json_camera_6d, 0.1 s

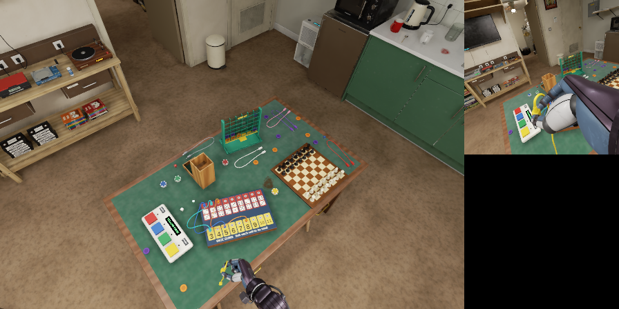R -24 380 865, -81 25 53, 14 -80 58, 2, tips 12 28 104, 13 48 105, 6 38 53, -9 35 47, -18 35 43. Base. Camera 1472, 0 -59 -81
{"arm": {"position": [-0.024, 0.380, 0.865], "rotation": [-0.568, -0.545, -0.617, 0.136, -0.801, 0.583], "gripper": 0.002, "thumb": [0.012, 0.028, 0.104], "index": [0.013, 0.048, 0.105], "middle": [0.006, 0.038, 0.053], "ring": [-0.009, 0.035, 0.047], "little": [-0.018, 0.035, 0.043]}, "base": [0.000, 0.000, 0.000]}

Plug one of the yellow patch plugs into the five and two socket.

{"arm": {"position": [-0.024, 0.380, 0.865], "rotation": [-0.568, -0.545, -0.616, 0.135, -0.801, 0.584], "gripper": 0.000, "thumb": [0.014, 0.041, 0.100], "index": [0.015, 0.035, 0.100], "middle": [0.006, 0.038, 0.053], "ring": [-0.009, 0.035, 0.047], "little": [-0.018, 0.035, 0.043]}, "base": [0.028, -0.047, 0.024]}
